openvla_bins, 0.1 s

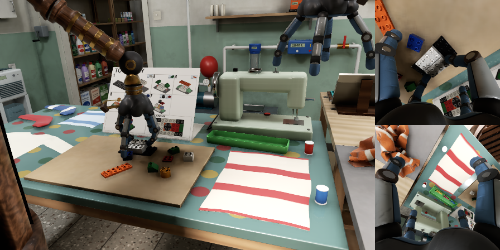R 341 -163 737, 5 94 35, -87 -13 48, 195, tips 0 -110 179, 109 0 179, 0 109 179, -109 0 179. L -179 58 1067, 4 94 34, -96 -6 29, 58, tips 0 38 178, 115 0 177, 1 -39 178, -115 0 177. Camera 1225, -5 -94 -35

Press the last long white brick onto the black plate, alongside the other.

128 128 128 128 128 128 255 128 128 128 128 128 128 128 128 128 128 128 128 127 128 129 128 128 128 55 128 128 128 128 128 128 127 128 128 128 128 128
